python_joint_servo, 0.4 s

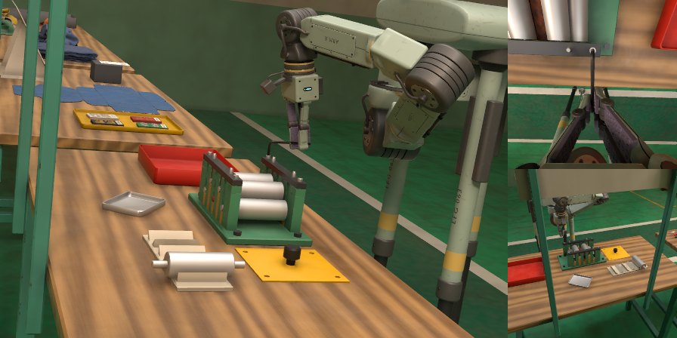R joints -74 113 54 138 38 97 -72, 427 -30 153, -19 0 -98, -4 -100 1, 3. Torso joints 619. Base. Camera 1220 1563 474, -39 -90 -22, -92 37 13
arm.servo_j([-1.295, 1.972, 0.950, 2.408, 0.669, 1.693, -1.250])
arm.gripper.move(0.003)
torso.move(0.619)
base.move(0.000, 0.000, 0.000)

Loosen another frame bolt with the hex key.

arm.servo_j([-1.258, 1.963, 0.950, 2.405, 0.670, 1.643, -1.562])
arm.gripper.move(0.000)
